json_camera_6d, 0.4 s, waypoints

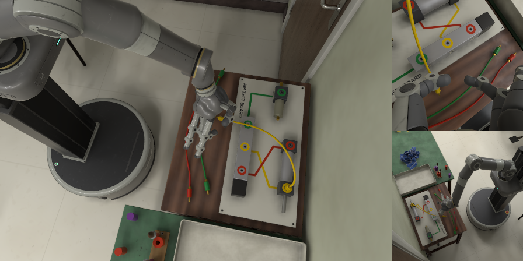R 82 -4 973, 29 66 69, -74 61 -28, 27, tips 0 -26 158, 30 125 157, 0 24 160, -30 125 157. Camera 1008, -3 -34 -94
{"arm": {"position": [0.082, -0.004, 0.973], "rotation": [0.611, 0.432, -0.663, -0.738, 0.614, -0.280], "gripper": 0.027, "thumb": [0.000, -0.026, 0.158], "index": [0.030, 0.125, 0.157], "middle": [0.000, 0.024, 0.160], "ring": [-0.030, 0.125, 0.157]}}

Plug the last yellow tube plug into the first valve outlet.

{"arm": {"position": [0.062, -0.047, 1.010], "rotation": [0.580, 0.760, -0.293, -0.813, 0.519, -0.264], "gripper": 0.027, "thumb": [0.000, -0.026, 0.158], "index": [0.030, 0.125, 0.157], "middle": [0.000, 0.024, 0.160], "ring": [-0.030, 0.125, 0.157]}}
